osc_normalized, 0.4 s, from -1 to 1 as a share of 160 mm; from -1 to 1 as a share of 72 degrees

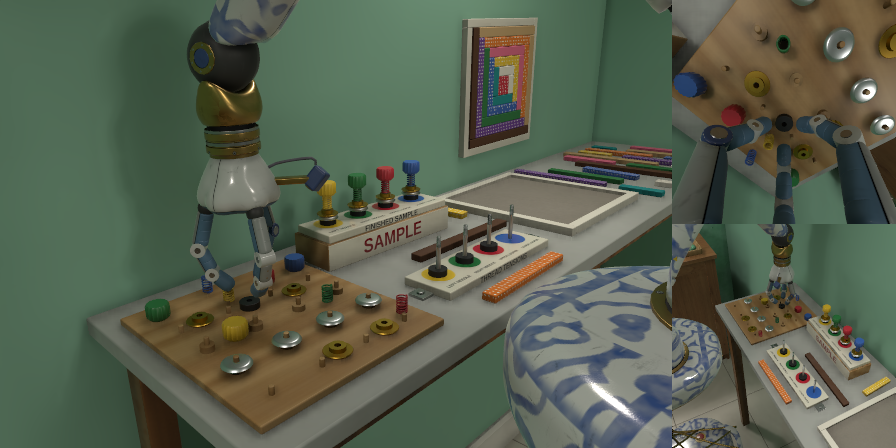R 493 233 48, 0 -1 -100, -51 86 -1, 33, tips 0 -25 147, 21 12 147, -21 12 146. Base. Camera -80 468 314, 80 -51 -32, -54 -84 -4

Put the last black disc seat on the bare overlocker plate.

[0.001, 0.001, -0.123, 0.000, 0.000, 0.000, 0.54, 0.000, 0.000, 0.000, 0.000, 0.000, 0.000, 0.000, 0.000, 0.000, 0.000, 0.000, 0.000]
